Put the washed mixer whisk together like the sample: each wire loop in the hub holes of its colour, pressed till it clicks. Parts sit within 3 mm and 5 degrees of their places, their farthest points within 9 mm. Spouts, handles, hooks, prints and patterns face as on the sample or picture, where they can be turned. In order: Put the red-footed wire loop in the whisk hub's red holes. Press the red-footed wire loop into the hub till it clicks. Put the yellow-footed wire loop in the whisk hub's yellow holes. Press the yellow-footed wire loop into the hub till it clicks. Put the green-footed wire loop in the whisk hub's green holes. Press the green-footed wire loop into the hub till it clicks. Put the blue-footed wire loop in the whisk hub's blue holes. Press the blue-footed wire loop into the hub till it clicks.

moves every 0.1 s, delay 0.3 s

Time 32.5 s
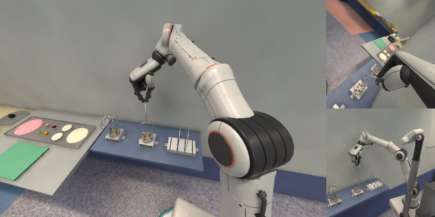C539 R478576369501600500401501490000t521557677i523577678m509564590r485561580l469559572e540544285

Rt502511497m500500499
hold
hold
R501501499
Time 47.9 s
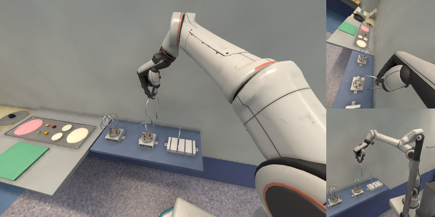C539 R484570368501600498419502558000t522557676i524577679m509564589r486561580l469560572e546535262

R496500500
hold
R501499499
hold
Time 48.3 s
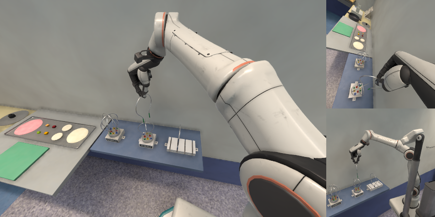C539 R477570370501600499421501561000t522557676i524577679m509564589r486561580l469560572e545535263

hold
R500502499
R500504499
R499509499
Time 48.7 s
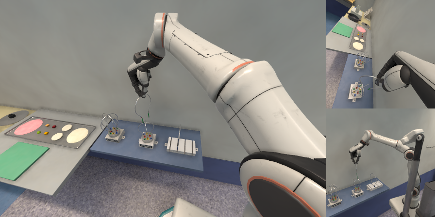C539 R476570370500600500421500561000t522557676i524577679m509564589r486561580l469560572e545535263

R499514499500501500500
R499520499
R499525499501501500500
R499530499
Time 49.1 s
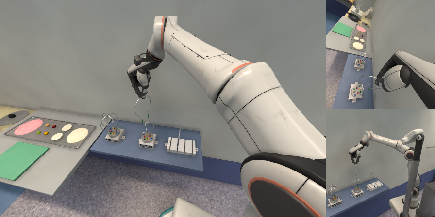C539 R476574370500600500421500562000t522557676i524577679m509564589r486561580l469560572e545535262

R500533499
R500534499
R501533499
R501531499
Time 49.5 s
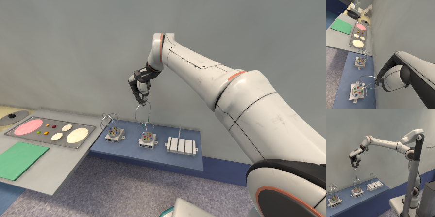C539 R475586370500600500422500563000t522557676i524577679m509564589r486561580l469560572e546535260

R501527499
R501521498
R501516498
R501510499
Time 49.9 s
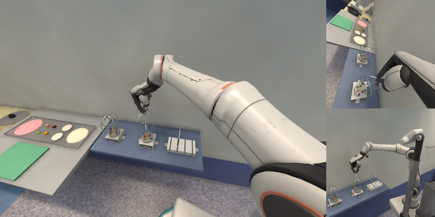C539 R475600370500600500422500563000t522557676i524577679m509564589r486561580l469560572e546535259

R501505499
R501502499
R501500499
Rt503510497
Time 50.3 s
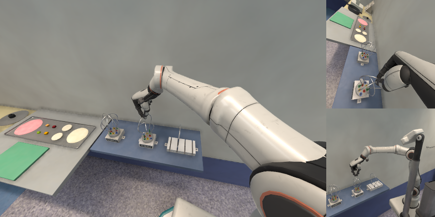C539 R475607370500600500422500563000t522557676i524577679m509564589r486561580l469560572e546535259

hold
hold
R500500499
R500502499
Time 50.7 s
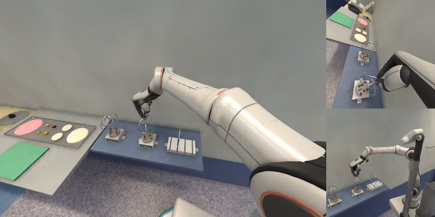C539 R475608370500600500422500563000t522557677i524577679m509564589r486561580l469560572e546535259

R500503499
R500502499
R500502499
R500502500
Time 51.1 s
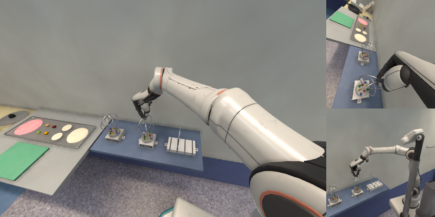C539 R475608370500600500422500563000t522557677i524577679m509564589r486561580l469560572e546535259

R501503500
R501503499
R502504498
R502504498
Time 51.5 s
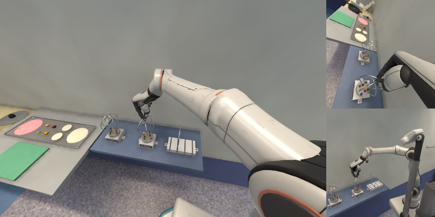C539 R474610371500600500422500563000t522557677i524577679m509564589r486561580l469560572e546535260

R502504498
R502503498
R502502499
hold
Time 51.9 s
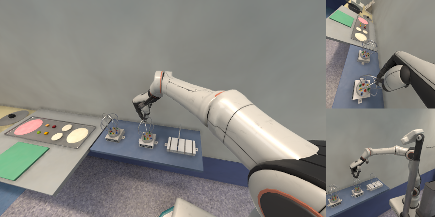C539 R475612370500600500422500563000t522557677i524577679m509564589r486561580l469560572e546535260

hold
hold
hold
Rt501505499i501495498
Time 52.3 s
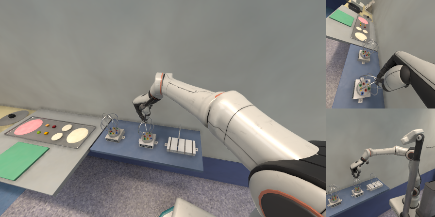C539 R475613370500600500422500563000t522556677i524577678m509564589r486561580l469560572e546535260

Rt500501500i500499500
R501500499t500499500i500501500
Rt500499500i499502500
Rt501498500i500502500
Rt501498500i500503500
Ri500503500m500500501r500500501l500500501
Rt499499500i499502500m500501505r500500504l500499502
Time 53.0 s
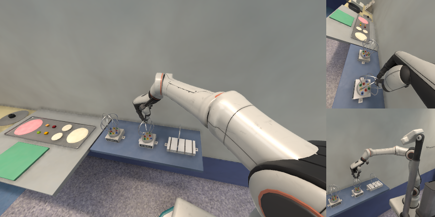C539 R475613370500600500422500563000t522554677i523579679m509564589r486561580l469560572e546535260

Rm500498509r500498505l501497507
Rm500499506r500497510l502495507
Rt499499500m500498508l501498507
Rm500499507r499501505
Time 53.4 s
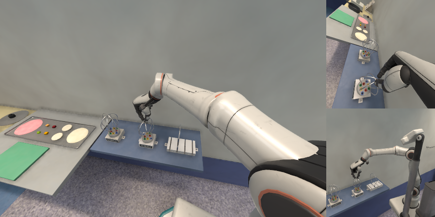C539 R475613370500600500422500563000t522553677i523581679m509564595r486560583l469558575e546535260

R501500499m500498505r500500503l500501504
Rm500500503
R501499498l501500502
R502496498r500499501
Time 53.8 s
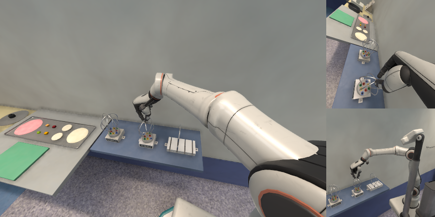C539 R475613370500600500422500563000t521552677i523581679m509561604r486559591l469556582e546535260

R502494498
R502494499m500500501
R502496499
hold
